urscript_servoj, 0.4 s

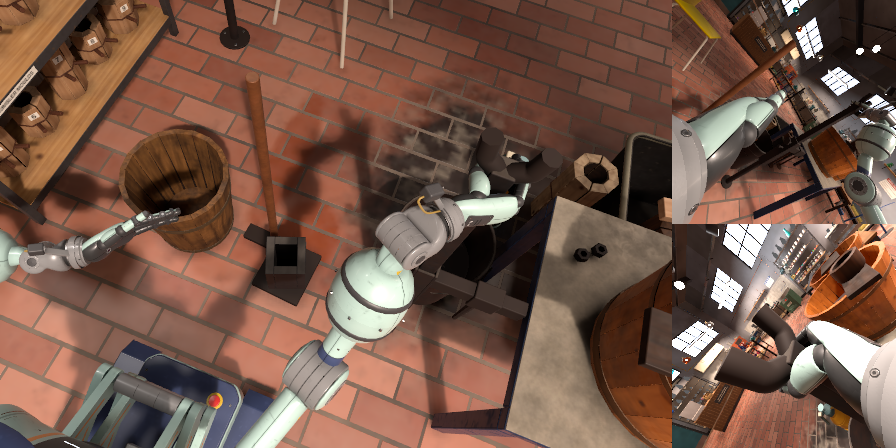R joints 96 20 -6 54 -18 -67 104, 753 -500 1105, 100 0 -8, -1 -100 -7, 14, tips 8 30 123, 18 60 124, 4 56 123, -13 59 121. L joints 98 64 -102 130 145 9 36, 471 44 798, -10 -100 0, -99 10 3, 28, tips 55 -104 75, 26 -140 101, 5 -154 102, -18 -145 97. Torso joints 13. Camera 291 -354 1719, 39 8 -92, 36 -93 7
servoj([1.6761, 0.3500, -0.1108, 0.9466, -0.3081, -1.1765, 1.8088]) # right
rq_move(219) # right
set_thumb([0.008, 0.030, 0.123]) # right
set_index([0.018, 0.060, 0.124]) # right
set_middle([0.004, 0.056, 0.123]) # right
set_ring([-0.013, 0.059, 0.121]) # right
servoj([1.7140, 1.1156, -1.7724, 2.2749, 2.5300, 0.1574, 0.6306]) # left
rq_move(180) # left
set_thumb([0.055, -0.104, 0.075]) # left
set_index([0.026, -0.140, 0.101]) # left
set_middle([0.005, -0.154, 0.102]) # left
set_ring([-0.018, -0.145, 0.097]) # left
set_torso([0.013])

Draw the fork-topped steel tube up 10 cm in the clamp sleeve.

servoj([1.7501, 0.3410, -0.1352, 0.8900, -0.3067, -1.1810, 1.7528]) # right
rq_move(255) # right
set_thumb([0.016, 0.047, 0.118]) # right
set_index([0.020, 0.051, 0.122]) # right
set_ring([-0.013, 0.057, 0.121]) # right
servoj([1.7040, 1.1277, -1.7615, 2.2836, 2.5219, 0.1552, 0.6328]) # left
rq_move(179) # left
set_index([0.027, -0.143, 0.098]) # left
